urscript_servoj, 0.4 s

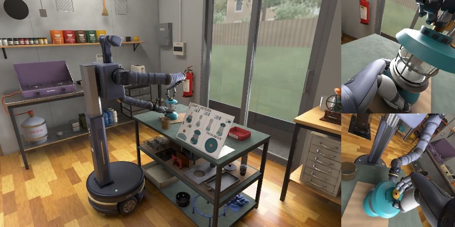R joints 83 21 -88 51 120 -99 -111, 567 -134 963, 0 1 -100, -79 61 0, 23, tips 15 24 124, 21 65 125, 4 61 126, -13 62 121, -28 61 109. L joints 29 4 -69 76 -30 -49 141, 563 -126 788, 43 -70 -57, -85 -52 1, 96, tips 16 20 119, 22 -110 122, 4 -112 123, -11 -110 121, -28 -102 103. Torso joints 720. Base. Camera -606 -1650 1503, 57 74 -35, 79 -61 -1
servoj([1.4509, 0.3709, -1.5391, 0.8984, 2.0960, -1.7324, -1.9322]) # right
rq_move(193) # right
set_thumb([0.015, 0.024, 0.124]) # right
set_index([0.021, 0.065, 0.125]) # right
set_middle([0.004, 0.061, 0.126]) # right
set_ring([-0.013, 0.062, 0.121]) # right
set_little([-0.028, 0.061, 0.109]) # right
servoj([0.5104, 0.0766, -1.2044, 1.3290, -0.5178, -0.8630, 2.4538]) # left
rq_move(0) # left
set_thumb([0.016, 0.020, 0.119]) # left
set_index([0.022, -0.110, 0.122]) # left
set_middle([0.004, -0.112, 0.123]) # left
set_ring([-0.011, -0.110, 0.121]) # left
set_little([-0.028, -0.102, 0.103]) # left
set_torso([0.720])
set_base([0.000, 0.000, 0.0000])

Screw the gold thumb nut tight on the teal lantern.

servoj([1.4491, 0.4361, -1.5419, 0.9789, 2.1262, -1.6250, -1.7845]) # right
rq_move(243) # right
set_thumb([0.016, 0.038, 0.121]) # right
set_index([0.020, 0.059, 0.123]) # right
set_middle([0.004, 0.058, 0.124]) # right
set_ring([-0.013, 0.058, 0.121]) # right
servoj([0.5099, 0.0728, -1.2065, 1.3245, -0.5258, -0.8671, 2.4547]) # left
set_thumb([0.010, 0.014, 0.120]) # left
set_index([0.021, -0.108, 0.123]) # left
set_middle([0.005, -0.104, 0.125]) # left
set_ring([-0.011, -0.104, 0.122]) # left
set_little([-0.028, -0.103, 0.103]) # left
set_base([0.000, 0.000, -0.0003])
